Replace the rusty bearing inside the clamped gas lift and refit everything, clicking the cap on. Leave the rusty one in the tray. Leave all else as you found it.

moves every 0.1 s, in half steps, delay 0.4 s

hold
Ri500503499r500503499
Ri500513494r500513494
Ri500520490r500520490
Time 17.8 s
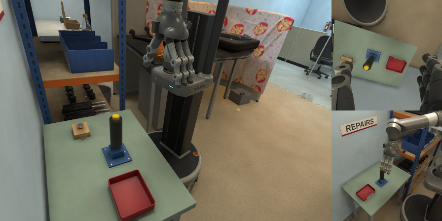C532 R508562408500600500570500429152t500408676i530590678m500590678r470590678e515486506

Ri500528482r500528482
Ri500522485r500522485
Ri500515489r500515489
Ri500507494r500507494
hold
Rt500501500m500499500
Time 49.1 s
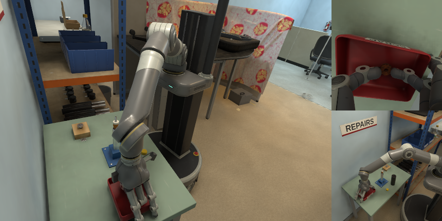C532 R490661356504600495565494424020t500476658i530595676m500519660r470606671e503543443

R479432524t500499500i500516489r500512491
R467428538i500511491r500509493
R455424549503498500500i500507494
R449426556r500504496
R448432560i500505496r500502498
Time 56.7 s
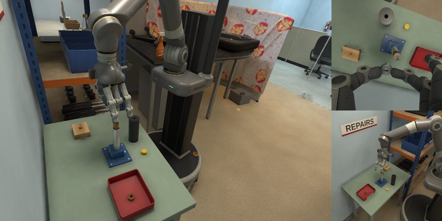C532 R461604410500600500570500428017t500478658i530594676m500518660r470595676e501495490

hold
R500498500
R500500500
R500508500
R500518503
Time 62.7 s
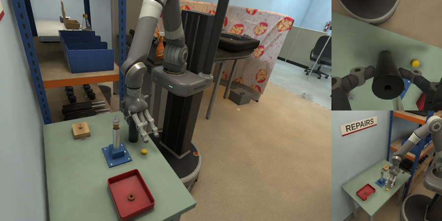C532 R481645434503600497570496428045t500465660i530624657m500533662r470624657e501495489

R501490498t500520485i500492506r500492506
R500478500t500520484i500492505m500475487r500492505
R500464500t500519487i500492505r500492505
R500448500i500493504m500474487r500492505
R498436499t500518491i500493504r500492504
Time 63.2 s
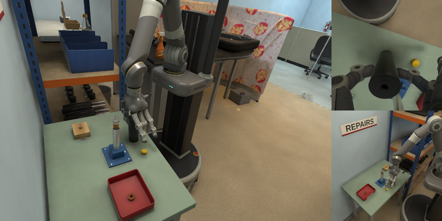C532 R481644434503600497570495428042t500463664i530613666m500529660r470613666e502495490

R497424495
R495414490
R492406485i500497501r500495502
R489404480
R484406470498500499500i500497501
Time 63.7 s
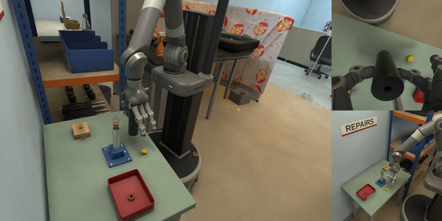C532 R481631434504600496570495428042t500464659i530602673m500530660r470601674e507490500

R482408463i500496501
R477414453
R472424444501500498500
R470444440
R469460438
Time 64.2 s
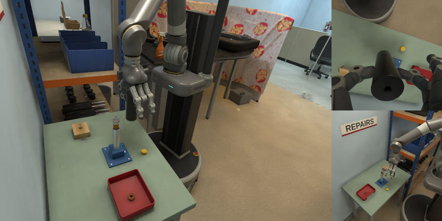C532 R478608429504600495570494428042t500464659i530598675m500530660r470595676e512486508

R473478445
R477494453
R484504467497500500500
R490508478
R495504490
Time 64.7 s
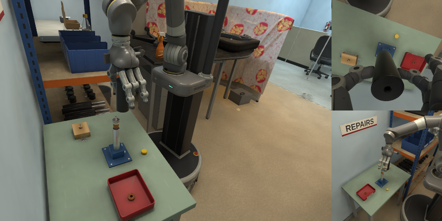C532 R471590414505600496570494429042t500464659i530594676m500530660r470595676e508489501

hold
hold
hold
hold
R500502500500500497500t500518492m500473486
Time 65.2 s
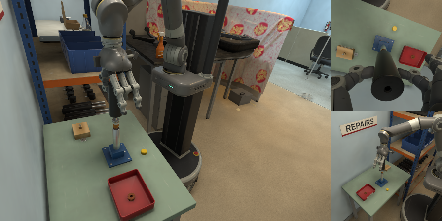C532 R467591406505600495570493429042t500464659i530594676m500530660r470595676e503492494

R499508502
R499516502
R500520500
R500526500
R500532500
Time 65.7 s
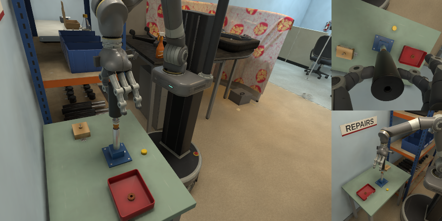C532 R467592406506600495570492429042t500464659i530594676m500530660r470595676e503492494

R500540500
R502546501
R500552503
R499556502e493512478
R500558500e491514477
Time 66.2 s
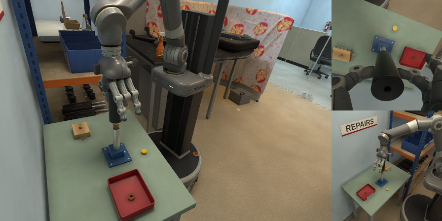C532 R466599406506600495570492429042t500464659i530594676m500530660r470595676e502494492

R500558500e490516478
R499552502
R500544500
R502532501
R500524503
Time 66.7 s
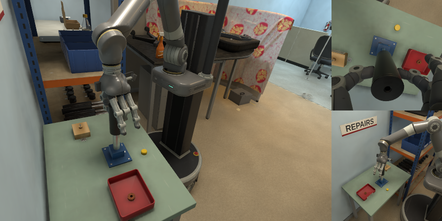C532 R467614406506600495570492429042t500464659i530594676m500530660r470595676e499497487

R499516502
R500514500
R500510500
R500506500t500517493m500472485
R500502500
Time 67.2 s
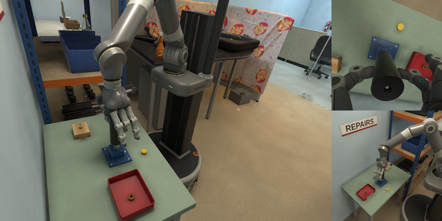C532 R467626406506600495570492429042t500464659i530594676m500530660r470595676e496500483

hold
hold
R500504500t500509497m500485494
Rt500501500m500499500
Rt500499503m500501501
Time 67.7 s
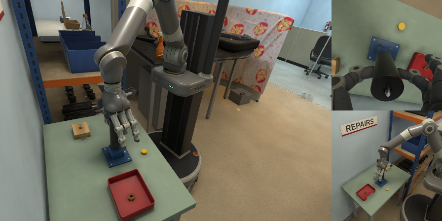C532 R467629406506600495570492429042t500464659i530594676m500529660r470595676e496501482

R500500500t500498504m500502500
R500486500t500497507m500503500
R500470500t500493510i500509496m500510509r500508496
R499450502t500494509i500519490m500510510r500517491
R500438500t500498503i500518490m500506507r500517491
R503434503t500501498i500516490r500516489
R509440502t500499498i500513490r500514489
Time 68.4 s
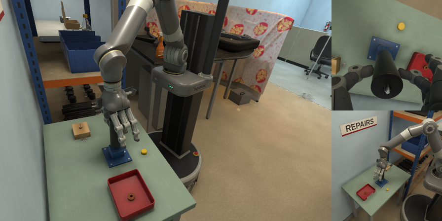C532 R467627406506600495570492429050t500460664i530594676m500533660r470595676e496501482

R522456506t500502496i500511492r500511491
R537476509i500507494r500508494
R558504513
R569528515t500501499
R569554515502500501500i500501499
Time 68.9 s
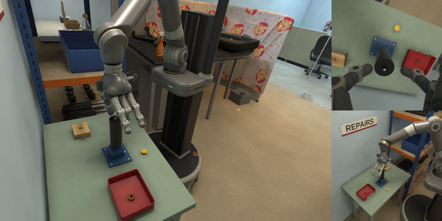C532 R468611406506600494570492429063t500455670i530619662m500541669r470619661e500496489

R563574515
R555588513502500501500
R545594510
R535596509502500501500
R526594507
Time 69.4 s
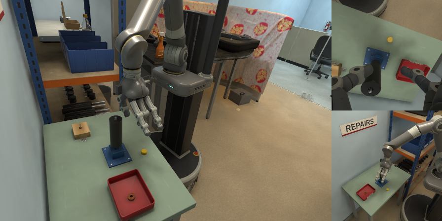C532 R484618410505600495570493429060t500458667i530624657m500541669r470625657e506493492

R517584504
R512570505499500502500
R507552504
R506536500e504516477
R501516498
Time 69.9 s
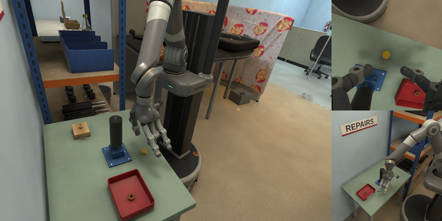C532 R495644412504600497570495428061t500457667i530624657m500541669r470625657e505500480

R500504500
hold
hold
R500512500t500502497m500495493
R499526502t500512491m500488491
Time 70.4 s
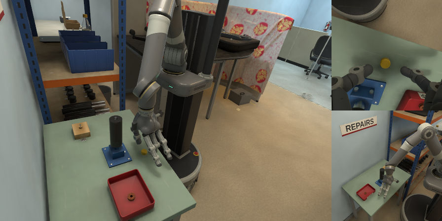C532 R496654412504600497569495428061t500457667i530624657m500541669r470625657e505505472

R499530502t500509496i500498502m500493499r500499501
R500526500t500499500i500501500m500499497r500500499
R500522500t500504497m500499498
R500516500t500504496m500500496r500501499
R500508500m500498498
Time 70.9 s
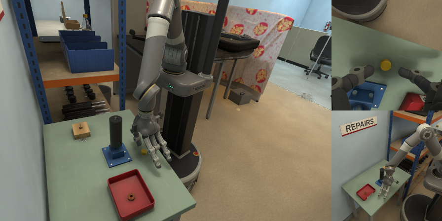C532 R496658413504600497570495428047t500463662i530624657m500533662r470625657e504507470

R500502500t500499499m500497499
Rt500499500
Rt500501500i500502498r500503497
Rt500505500m500496500r500502498
Rt500512500m500488500
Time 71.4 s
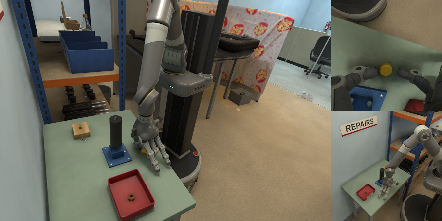C532 R496662413504600496570495428040t500469657i530623658m500532660r470622660e503510467

Ri500502498m500488500
Rt500510500m500488500
Rt500500501m500499500
Rt500498499i500501499m500495497r500502498
Rt500498498i500499500r500500499
R500500500t500501498i500499501m500492497r500499500
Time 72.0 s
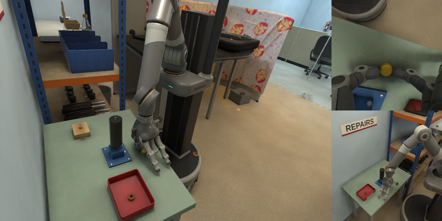C532 R496662413504600496570495428022t500476658i530623659m500521660r470622660e503510467

R500496500m500494498
R500494500t500503499i500502499m500496499r500502498
R499494502t500504499m500496499
R499488502t500505498i500499500r500504497
R500482500t500505498i500497502m500494498r500503497
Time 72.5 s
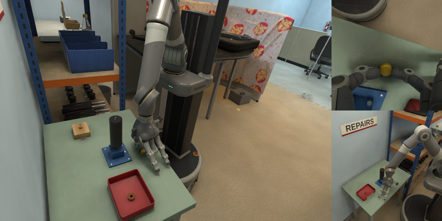C532 R496662413503600496570495428020t500475658i530619662m500518659r470618663e503510467

R500470500t500506498i500494504m500492497r500502498
R496458499i500494505m500491496
R491442498t500507497i500494504m500490495r500495503
R489430498i500495503m500489495r500494505
R484418497t500508496i500496502m500488494r500493505
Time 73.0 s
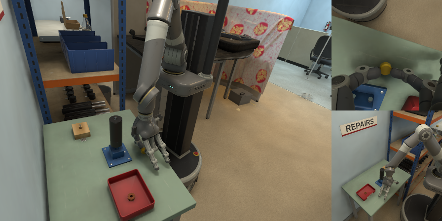C532 R496659413503600496570495428018t500476658i530618662m500517660r470617664e503508469

R478410494i500497502m500487494r500494504
R473408495t500509496m500486493r500499501
R467410492i500497502r500498501
R461414490t500510495i500497502m500485492
R454420489i500497502m500484492r500500499
